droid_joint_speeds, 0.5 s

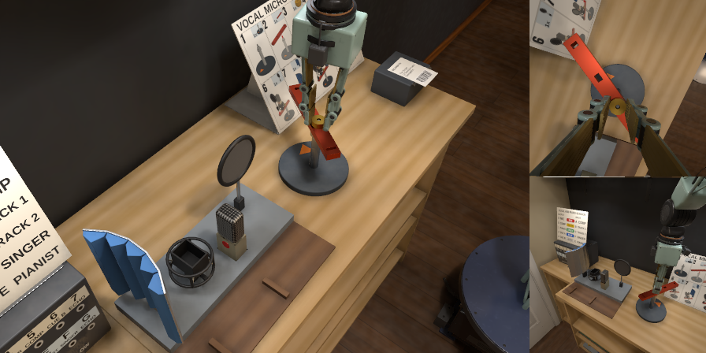R joints -14 38 106 0 36 113, 755 180 995, 0 0 -100, -99 16 0, 30. Torso joints 179. Base. Camera 639 995 1711, 19 -64 -75, -96 -29 0

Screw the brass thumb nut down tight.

[0.00, 0.00, 0.00, 0.00, 0.00, 0.86, 1.00, 0.000, 0.000, 0.000, 0.000]
